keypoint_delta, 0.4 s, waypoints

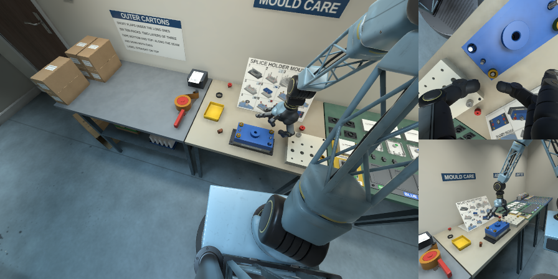R 352 696 483, 1 100 0, -50 0 86, 31, tips 0 -28 158, 30 118 163, 0 26 160, -30 124 158. Base. Camera 788, 0 86 52, 100 0 0

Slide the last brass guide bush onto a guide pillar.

R633516435482500491514499512t500499500i500506494m500501500r500501499 B500500500
